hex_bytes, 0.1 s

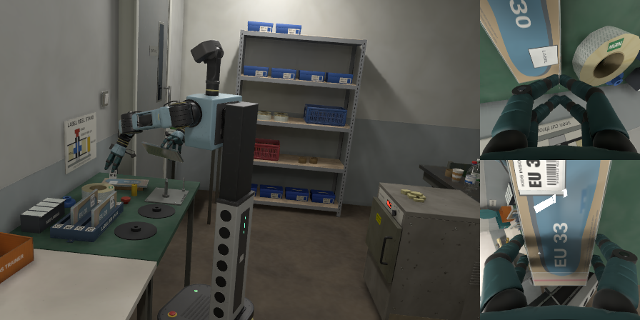R -343 523 2096, -34 69 -64, 25 72 64, 100, tips 19 -58 131, 19 58 131, -19 58 131, -19 -59 132. L -625 605 1981, -35 89 -28, 8 -27 -96, 0, tips 18 4 130, 19 -7 131, -19 -5 130, -19 6 130. Base. Camera 1533, 2 25 97, 100 -8 0

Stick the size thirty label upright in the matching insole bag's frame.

8008008008008008003B8800800800800800800800800800800800800800800800800800800FFB800800800800800800800800800800800800800800800
